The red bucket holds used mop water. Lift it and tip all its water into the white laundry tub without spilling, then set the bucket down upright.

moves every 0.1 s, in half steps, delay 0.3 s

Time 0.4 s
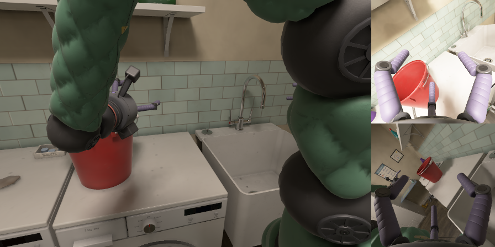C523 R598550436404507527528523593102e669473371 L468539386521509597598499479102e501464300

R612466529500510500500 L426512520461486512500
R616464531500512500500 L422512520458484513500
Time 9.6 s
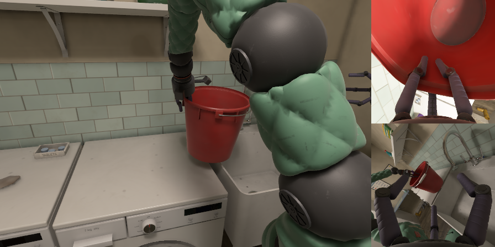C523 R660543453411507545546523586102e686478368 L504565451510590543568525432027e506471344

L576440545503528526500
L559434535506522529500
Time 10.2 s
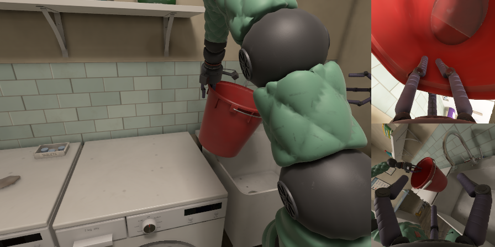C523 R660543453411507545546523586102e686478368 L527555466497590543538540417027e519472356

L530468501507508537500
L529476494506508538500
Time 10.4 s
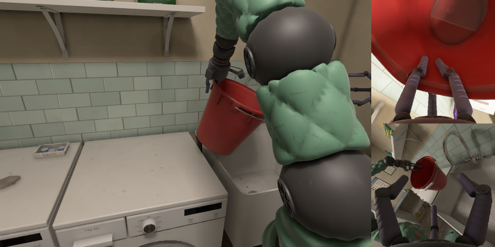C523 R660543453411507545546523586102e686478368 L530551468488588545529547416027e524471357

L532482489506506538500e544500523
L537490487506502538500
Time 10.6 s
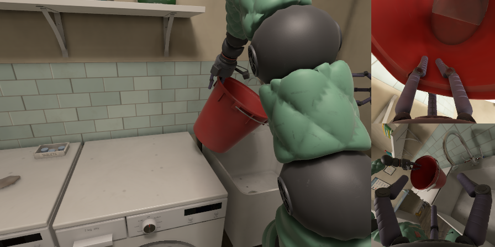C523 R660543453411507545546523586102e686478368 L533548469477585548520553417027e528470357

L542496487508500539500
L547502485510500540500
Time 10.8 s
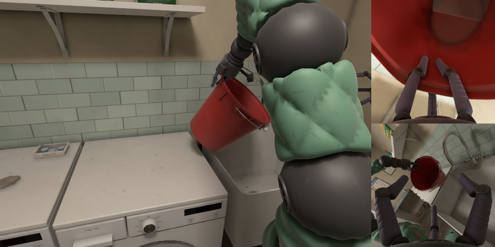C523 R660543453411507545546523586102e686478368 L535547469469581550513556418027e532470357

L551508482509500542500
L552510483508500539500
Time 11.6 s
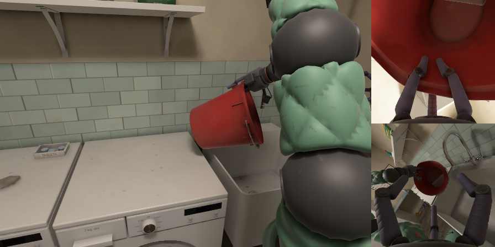C523 R660543453411507545546523586102e686478368 L552551465435549557482563425027e550475364

L537522487503500526500
L535520488506500525500
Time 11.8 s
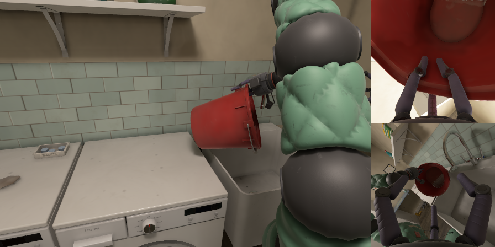C523 R660543453411507545546523586102e686478368 L556553464430543557476562425027e555479367

L535520488504502524500
L535518488505502522500
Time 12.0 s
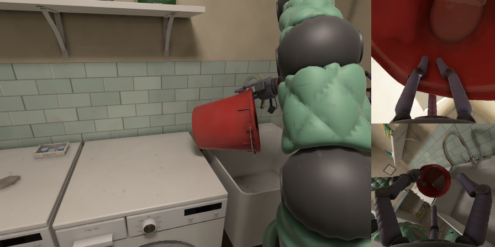C523 R660543453411507545546523586102e686478368 L559555464427538557472560425027e560482369

L535520486505500522500
L537516487505500522500
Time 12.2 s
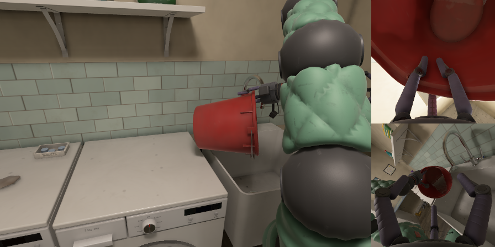C523 R660543453411507545546523586102e686478368 L561557463425533558469559426027e563485371

L537514487505500522500
L536508489505500522500
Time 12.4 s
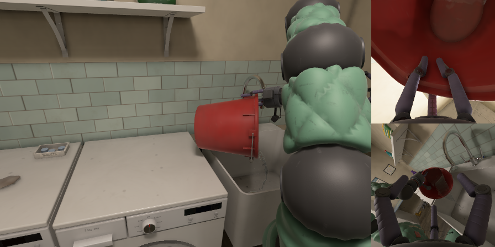C523 R660543453411507545546523586102e686478368 L565560462423526559464558427027e567488372

L536504489505500522500
L536500489505500522500
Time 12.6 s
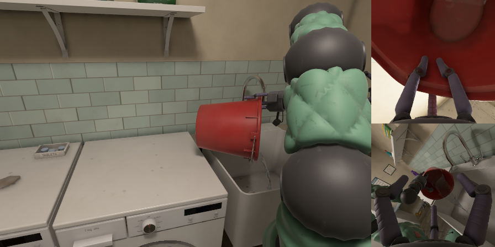C523 R660543453411507545546523586102e685478368 L568561462422522559462557427027e571492374

L537496487505502522500
L535494488505502522500
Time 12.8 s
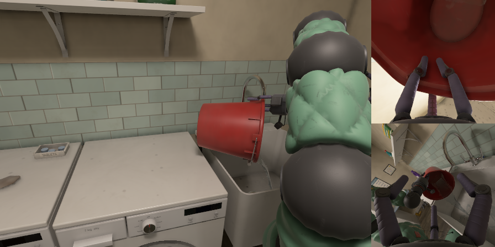C523 R660543453411507545546523586102e685478368 L572563461420515559457555428027e574496375

L537494487505502522500
L536494489504500520500
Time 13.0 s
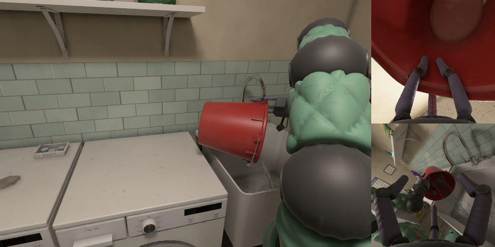C523 R660543453411507545546523586102e685478368 L575563460420509559454553429026e578499376

L536494489506500520500
L536494489506500520500
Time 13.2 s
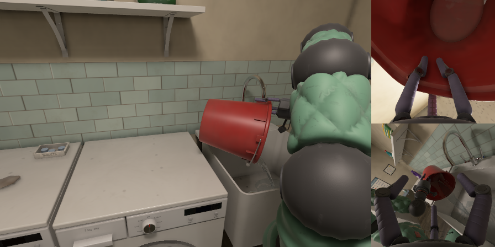C523 R660543453411507545546523586102e685478368 L579563459420503559450551430026e581502376

L535496488506500520500
L535498488506500520500
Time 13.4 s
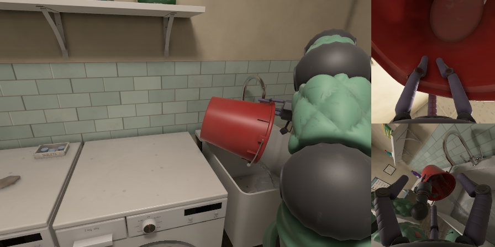C523 R660543453411507545546523586102e685478368 L582563458419499559448549430026e584505376

L532498489506500520500
L532498489504502520500
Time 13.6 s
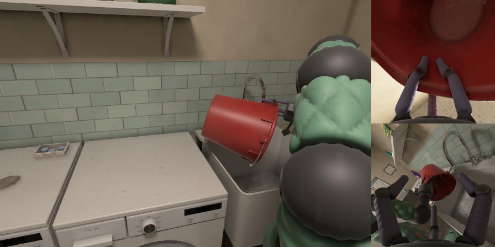C523 R660543453411507545546523586102e685478368 L584563458420494559446548431026e586507376

L529498490505502518500
L525498490503500517500
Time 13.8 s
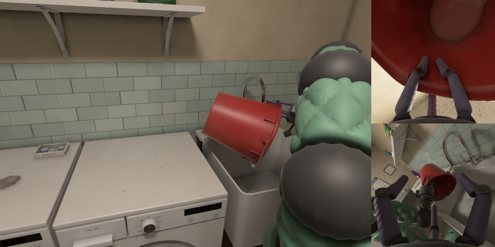C523 R660543453411507545546523586102e685478368 L588563457420488559443545431026e589511376

L520500492504500515500
L512498494
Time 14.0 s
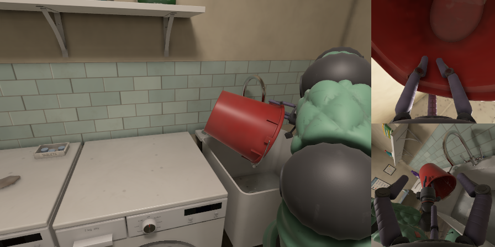C523 R660543453411507545546523586102e685478368 L591564456421483559440543432026e591514376

hold
hold
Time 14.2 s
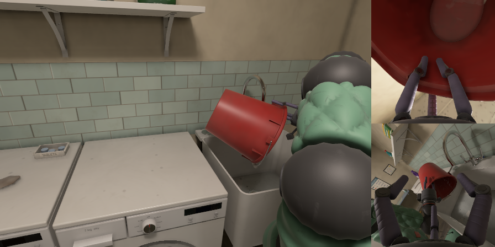C523 R660543453411507545546523586102e685478368 L594564456422480559439541432026e593516376

hold
hold
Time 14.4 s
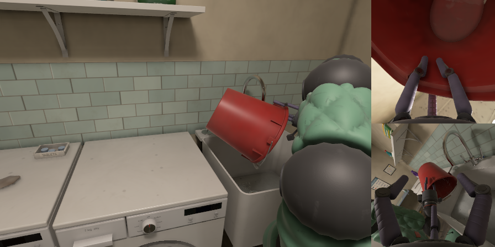C523 R660543453411507545546523586102e685478368 L595564455422477559438540433026e594518376

hold
L495494496502500505500
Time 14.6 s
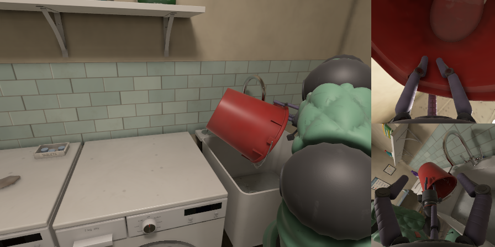C523 R660543453411507545546523586102e685478368 L595564455422477559438540433026e594518376

hold
hold
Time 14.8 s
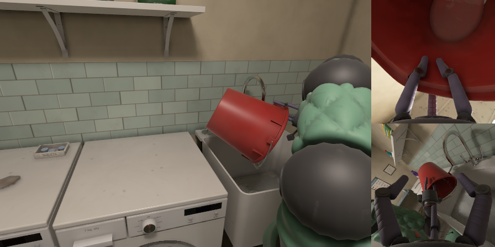C523 R660543453411507545546523586102e685478368 L595564455422478559438540433026e594518376

hold
hold
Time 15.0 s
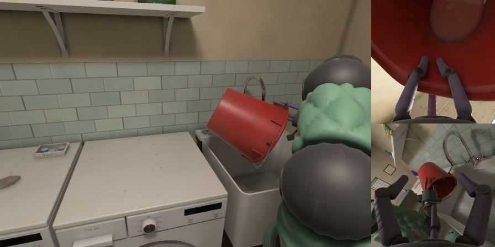C523 R660543453411507545546523586102e685478368 L595564455422477559437540433026e594518376

L487490498499500497500
L474488503498500490500
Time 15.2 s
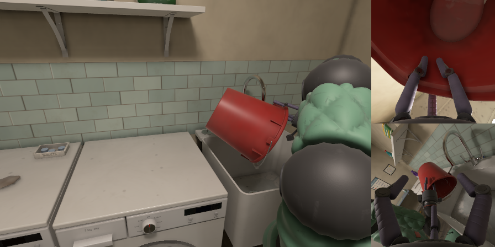C523 R660543453411507545546523586102e685478368 L595564455423477559437539433026e594518376

L453488506496498480500
L435488511495498473500
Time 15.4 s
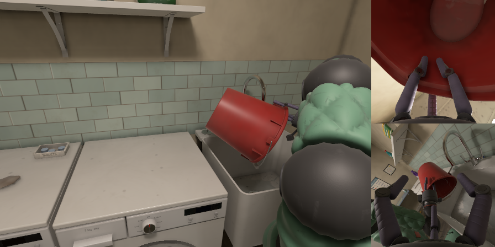C523 R660543453411507545546523586102e685478368 L595564455422477559437540433026e594518376

L421492513494498466500
L413492516492500461500
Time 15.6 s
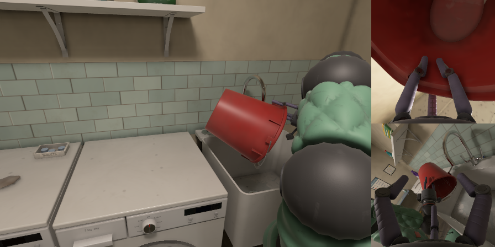C523 R660543453411507545546523586102e685478368 L592564456422481559439542432026e593516376

L406492515491498458500
L408484516491498458500
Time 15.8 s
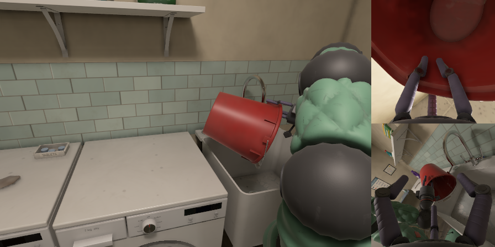C523 R660543453411507545546523586102e685478368 L588563457420488559442545431026e589511376

L408468516491498458500
L411452515491498458500
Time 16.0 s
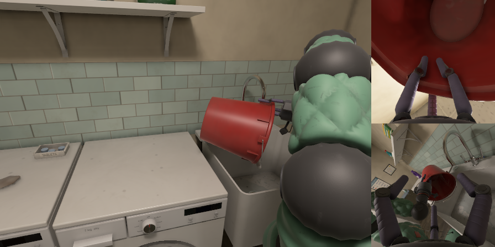C523 R660543453411507545546523586102e685478368 L579563459420503559450551430026e583505376

L414440514491498458500
L416436513491498458500
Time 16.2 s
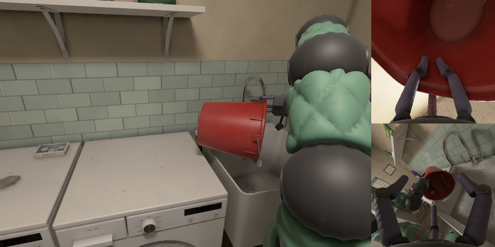C523 R660543453411507545546523586102e685478368 L571562461421516559458555428026e576498375

L420442515491498458500
L424448515492498456500
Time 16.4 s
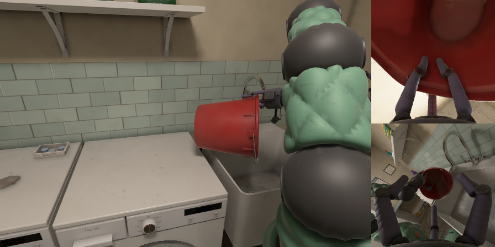C523 R660543453411507545546523586102e685478368 L563559462423528558466558426026e568490373

L429458515492498456500
L432464512492498456500
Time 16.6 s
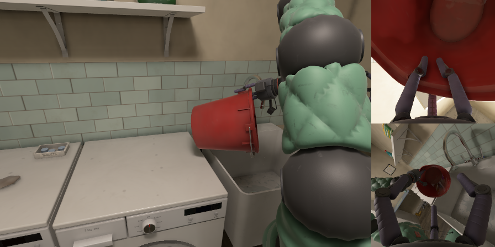C523 R660543453411507545546523586102e686478368 L558555463427537557472559424026e560483369

L438472510491498458500
L443478508491498458500
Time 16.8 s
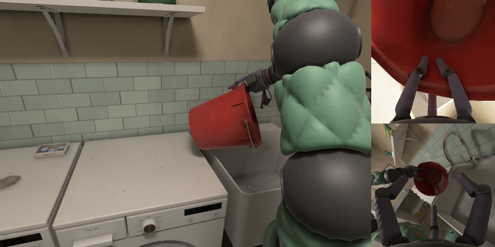C523 R660543453411507545546523586102e686478368 L550550465434552554483560422026e553477366

L448486506492498456500
L454494505492496456500
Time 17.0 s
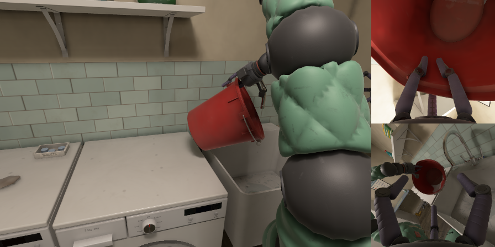C523 R660543453411507545546523586102e686478368 L544547467442562552491559420026e546474363

L459502503492494456500
L463512498492492456500
